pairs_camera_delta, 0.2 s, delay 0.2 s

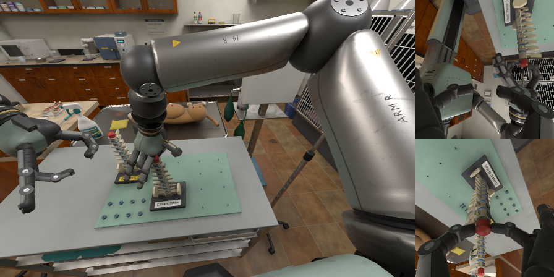R -178 71 462, -22 65 72, -40 61 -68, 20, tips 0 -22 129, 23 90 138, 0 16 131, -23 91 138. L -295 63 327, 74 61 27, 27 -64 72, 34, tips 0 27 129, 23 -103 129, 0 -25 131, -23 -100 131. Base. Camera 636, 0 -74 -67

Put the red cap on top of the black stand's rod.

R: position x=+0 y=+3 z=+2 rotation rx=+0.0 ry=-0.1 rz=+0.0 grip=-2 index index_x=+0 index_y=+0 index_z=+0 ring ring_x=+0 ring_y=-1 ring_z=+0 | L: position x=+0 y=+0 z=+0 grip=+1 thumb thumb_x=+0 thumb_y=+0 thumb_z=+0 index index_x=+0 index_y=+0 index_z=+0 middle middle_x=+0 middle_y=+0 middle_z=+0 ring ring_x=+0 ring_y=-3 ring_z=-3 | base forward=+0 left=+0 turn_left=+0.0
